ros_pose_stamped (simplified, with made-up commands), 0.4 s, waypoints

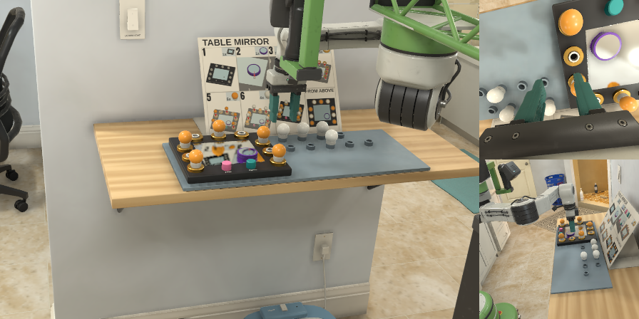R 790 72 130, -1 0 -100, 0 100 0, 44. Base. Camera -710 668 730, 87 -28 -41, -28 -96 5
pose: {position: {x: 0.7903, y: 0.0722, z: 0.1303}, orientation: {x: 0.001, y: -1.000, z: -0.001, w: 0.003}}
gripper: {position: 0.0444}
base: {forward: 0.0000, left: 0.0000, turn_left: 0.000}

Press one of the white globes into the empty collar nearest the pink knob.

pose: {position: {x: 0.9014, y: 0.0242, z: 0.0801}, orientation: {x: 0.001, y: -1.000, z: 0.001, w: 0.000}}
base: {forward: 0.0000, left: 0.0001, turn_left: 0.000}
